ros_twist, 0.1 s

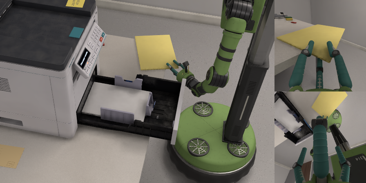R 410 55 1238, 0 0 -100, 0 -100 0, 102. L 332 29 747, 73 -68 -1, -59 -63 50, 41. Camera 242 1684 2195, 11 -69 -71, -98 -20 4

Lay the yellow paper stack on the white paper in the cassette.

right_twist: {linear: {x: 0.000, y: 0.000, z: 0.000}, angular: {x: 0.00, y: 0.00, z: 0.00}}
right_gripper: {position: 0.102}
left_twist: {linear: {x: -0.003, y: 0.002, z: 0.000}, angular: {x: 0.00, y: 0.00, z: -0.06}}
left_gripper: {position: 0.001}
